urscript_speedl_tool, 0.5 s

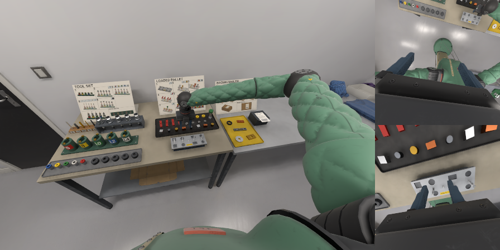R -12 599 580, 0 100 0, 99 0 17, 49. L -320 -133 225, 0 100 0, 98 0 17, 110. Base. Head -10 45. Camera 737, 0 71 70, 100 0 0

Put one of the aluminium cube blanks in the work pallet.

speedl(in_tool([0.099, -0.187, 0.079, -0.01, -0.01, 0.21]), a=5) # right
rq_move(149) # right
speedl(in_tool([0.003, -0.004, 0.002, 0.00, 0.00, 0.00]), a=5) # left
rq_move(0) # left
set_base([0.000, 0.000, -0.002])
set_head([0.00, 0.00])
